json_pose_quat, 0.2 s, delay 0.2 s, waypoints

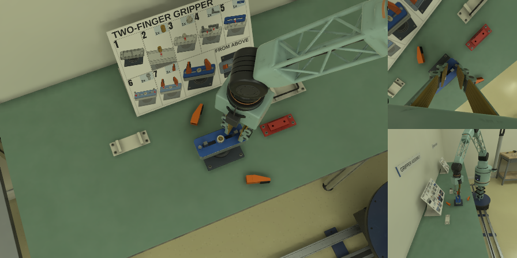R 821 294 102, 1 0 -100, -100 0 -1, 32. Base. Camera 680 740 1244, 20 -31 -93, -85 -52 -1
{"arm": {"position": [0.821, 0.294, 0.102], "rotation": [0.002, -0.706, 0.708, -0.005], "gripper": 0.032}, "base": [0.000, 0.000, 0.000]}

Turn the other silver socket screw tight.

{"arm": {"position": [0.824, 0.270, 0.102], "rotation": [0.008, -0.704, 0.710, -0.004]}}
